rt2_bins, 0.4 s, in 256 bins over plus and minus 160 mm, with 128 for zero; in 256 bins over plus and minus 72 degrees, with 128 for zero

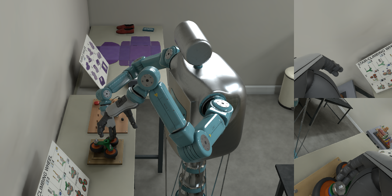R 385 -243 79, 0 -1 -100, 5 100 -1, 28, tips 15 25 124, 24 68 125, 6 69 125. L 464 327 593, 0 0 -100, -100 0 0, 96, tips 15 12 123, 21 -106 124, 4 -106 125. Base. Camera 668 1327 1437, -24 -78 -58, -96 29 0

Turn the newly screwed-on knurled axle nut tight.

0 128 129 128 128 129 211 181 128 128 128 128 128 128 128 128 128 128 128 128 128 128 128 0 128 128 128 128 128 128 128 128 128 128 128 128
